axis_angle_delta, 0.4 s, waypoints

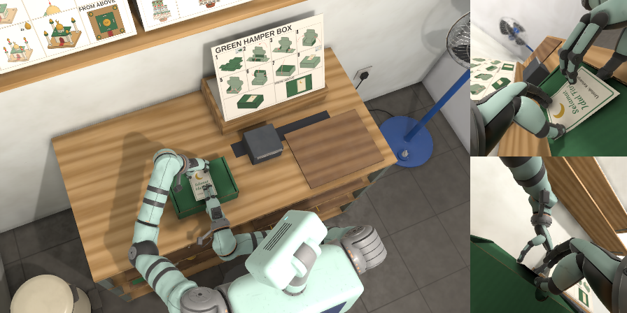R 461 82 100, 85 -2 -53, 52 -13 84, 29, tips 13 17 103, 17 59 105, 3 58 105. L 542 84 87, 1 -1 -100, -10 100 -1, 44, tips 13 -10 105, 18 -68 105, 4 -67 105. Base. Camera -12 260 1604, 34 -20 -92, -37 -93 6

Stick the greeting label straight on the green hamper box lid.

right position: -0.2 0.1 0.0; rotation: 0.01 0.87 0.50 0.1; gripper: 3.5; thumb: 0.0 -0.6 0.1; index: 0.0 0.0 0.0; middle: 0.0 0.0 0.0
left position: 0.0 0.1 -0.5; rotation: 0.49 0.85 0.18 0.3; gripper: 4.4; thumb: 0.1 -0.1 0.0; index: 0.0 0.0 0.0; middle: 0.0 -0.3 0.1
